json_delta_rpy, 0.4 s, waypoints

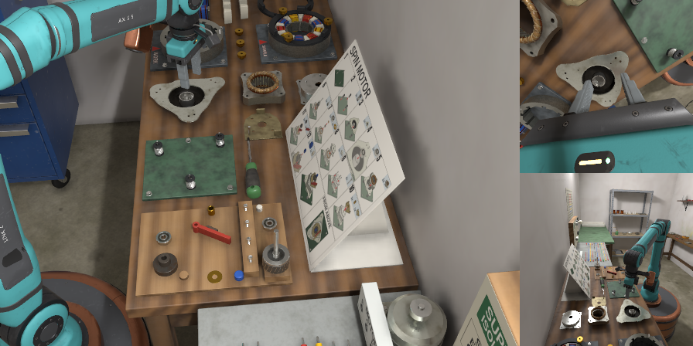R 600 277 924, 0 -1 -100, -77 -64 0, 51. Camera 233 -841 1801, 30 62 -73, 89 -45 -1

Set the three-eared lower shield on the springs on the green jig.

{"arm": {"position": {"x": -2.1, "y": 52.8, "z": -51.1}, "rotation": {"roll": 0.6, "pitch": 0.0, "yaw": 0.1}}}
